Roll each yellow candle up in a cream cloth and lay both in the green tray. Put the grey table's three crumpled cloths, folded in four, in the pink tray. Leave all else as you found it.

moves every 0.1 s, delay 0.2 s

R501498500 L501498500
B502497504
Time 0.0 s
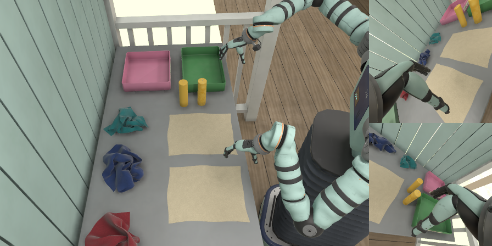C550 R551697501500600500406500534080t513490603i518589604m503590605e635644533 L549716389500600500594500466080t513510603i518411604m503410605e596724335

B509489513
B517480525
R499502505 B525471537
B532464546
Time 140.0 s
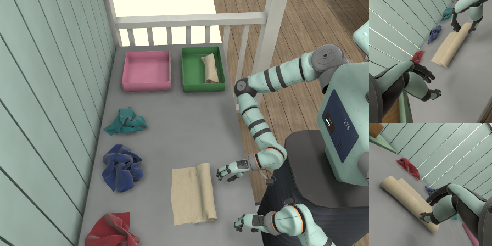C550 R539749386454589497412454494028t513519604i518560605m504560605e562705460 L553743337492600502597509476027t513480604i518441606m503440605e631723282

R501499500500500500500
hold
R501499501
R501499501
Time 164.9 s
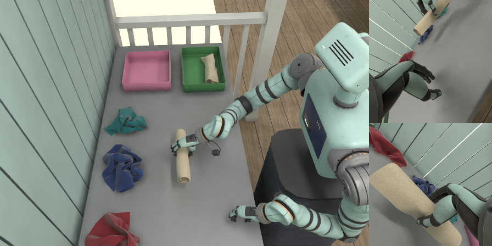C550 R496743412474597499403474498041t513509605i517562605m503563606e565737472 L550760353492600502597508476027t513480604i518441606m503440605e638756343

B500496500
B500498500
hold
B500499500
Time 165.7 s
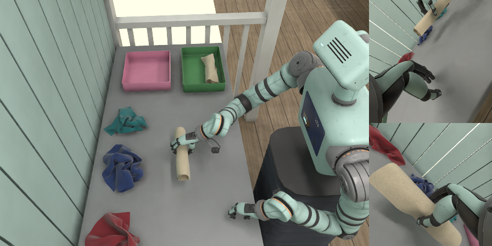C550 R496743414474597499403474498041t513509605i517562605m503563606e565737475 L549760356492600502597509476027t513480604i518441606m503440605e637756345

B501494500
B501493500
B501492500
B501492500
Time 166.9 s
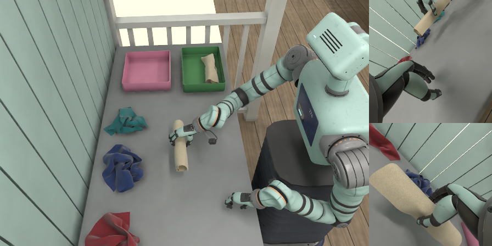C550 R494743424474597499403474498041t513509605i517562605m503563606e563737484 L548760366492600502597508476027t513480604i518441606m503440605e636756355

B501491500
B501492500
B501492500
B501493500
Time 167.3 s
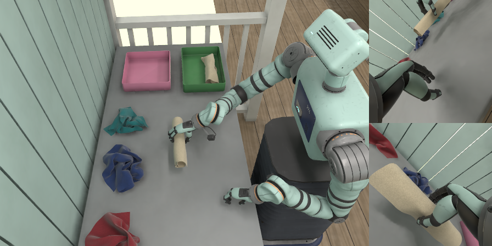C550 R493743429474597499403474498041t513509605i517562605m503563606e562737490 L547760371492600502597508476027t513480604i518441606m503440605e635756360

B501494500
B501495500
B501497500
B500498500
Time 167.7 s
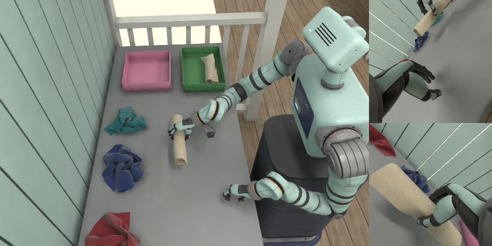C550 R493743432474597499403474498041t513509605i517562605m503563606e561737492 L546760373492600502597508476027t513480604i518441606m503440605e634756363

hold
B500499500
hold
B501498500
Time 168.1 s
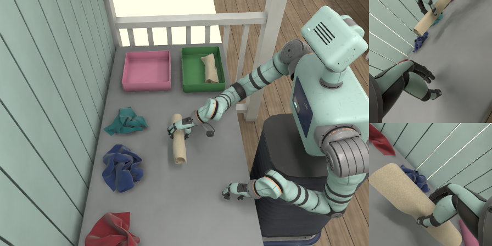C550 R492743433474597499403474498041t513509605i517562605m503563606e561737493 L546760374492600502597509476027t513480604i518441606m503440605e634756364

B501496500
B501495500
B501495500
B501494500
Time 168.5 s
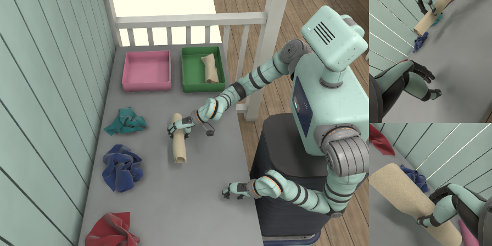C550 R492743434474597499403474498041t513509605i517562605m503563606e561737494 L546761375492600502597508476027t513480604i518441606m503440605e634756365

B501493500
B501492500
B501491500
B501490500
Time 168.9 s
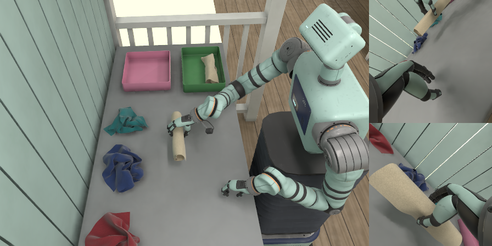C550 R492743437474597499403474498041t513509605i517562605m503563606e560737498 L545760378492600502597509476027t513480604i518441606m503440605e633756368

B502490500
B502490500
B502490500
B502490500
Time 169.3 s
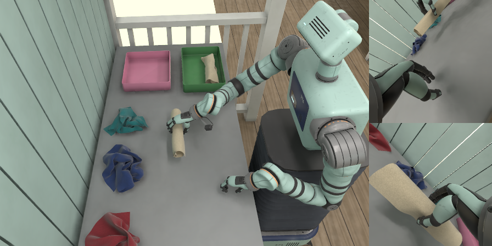C550 R491743441474597499403474498041t513509605i517562605m503563606e559737502 L544760383492600502597509476027t513480604i518441606m503440605e632756373

B501490500
B501490500
B502491500
B502492500
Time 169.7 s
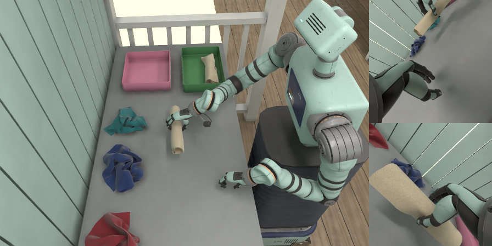C550 R490743446474597499403474498041t513509605i517562605m503563606e559737506 L544761387492600502597508476027t513480604i518441606m503440605e632756377

B501492500
B501492500
B501493500
B501495500
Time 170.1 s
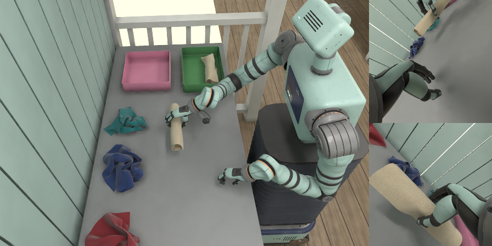C550 R489743450474597499403474498041t513509605i517562605m503563606e558737510 L543761391492600502597508476027t513480604i518441606m503440605e631756381

B501496500
B500497500
B500498500
hold
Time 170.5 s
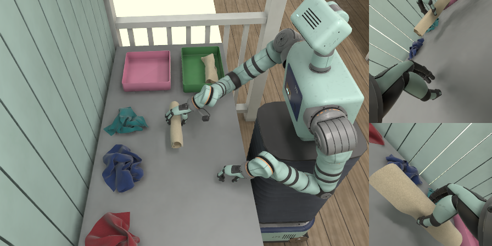C550 R489743452474597499403474498041t513509605i517562605m503563606e558737512 L542760393492600502597508476027t513480604i518441606m503440605e631756383

B500499500
B500498500
B500497500
B501497500
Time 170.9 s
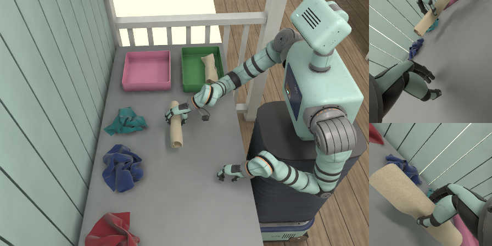C550 R489743452474597499403474498041t513509605i517562605m503563606e558737513 L542760394492600502597508476027t513480604i518441606m503440605e630756384

B501496500
B501494500
B501493500
B501492500
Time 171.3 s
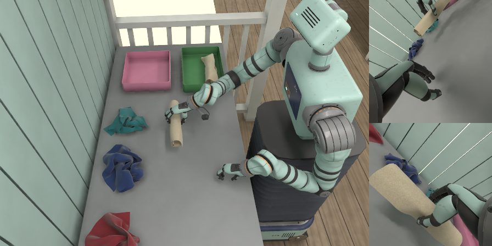C550 R488743454474597499403474498041t513509605i517562605m503563606e557737514 L542760395492600502597508476027t513480604i518441606m503440605e630756385

B501491500
B502491500
B502491500
B501490500
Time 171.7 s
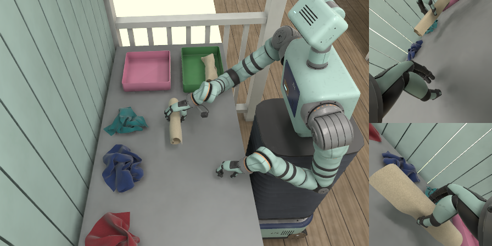C550 R488743458474597499403474498041t513509605i517562605m503563606e556737518 L541760399492600502597509476027t513480604i518441606m503440605e629756389

B501490500
B502490500
B502490500
B502490500
